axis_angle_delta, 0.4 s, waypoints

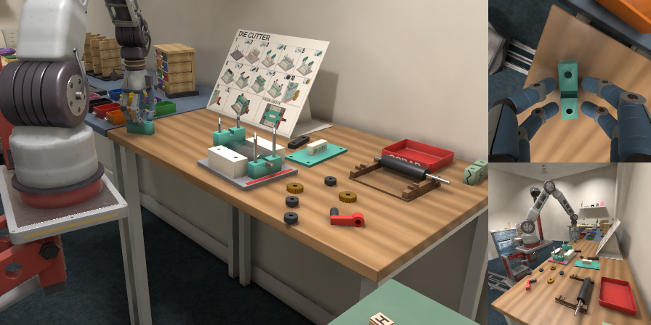R 589 395 865, 0 0 -100, 78 63 0, 31, tips 19 -24 146, 18 23 146, -18 23 146, -18 -23 146. Base. Camera 182 -938 1279, 46 80 -38, 87 -50 0

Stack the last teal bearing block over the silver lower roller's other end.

position: 0.0 0.0 -2.1; rotation: 0.66 -0.71 -0.25 0.1; gripper: 3.5; thumb: 0.0 -0.1 0.1; index: 0.0 0.3 0.1; middle: 0.0 0.3 0.1; ring: 0.0 -0.2 0.1
